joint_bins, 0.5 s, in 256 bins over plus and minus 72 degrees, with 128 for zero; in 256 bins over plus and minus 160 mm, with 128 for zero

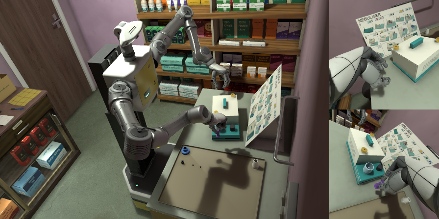R joints 81 69 -94 132 53 -35 44, 547 -114 133, 2 3 -100, 57 82 4, 0, tips 16 38 134, 17 61 135, 7 48 69, -11 46 61. L joints 42 100 -83 141 -3 -30 116, 462 289 110, 9 -36 -93, -99 3 -11, 31, tips 15 -27 134, 26 -74 135, 7 -74 135, -11 -44 71. Torso joints 665. Base. Camera 832 -1061 1168, -39 65 -65, 91 37 -18

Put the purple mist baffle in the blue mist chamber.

135 112 128 126 130 125 130 0 128 128 128 128 128 128 128 128 128 128 128 128 128 128 128 128 129 128 128 76 128 128 128 128 128 128 128 128 128 128 128 128 127 128 128 128
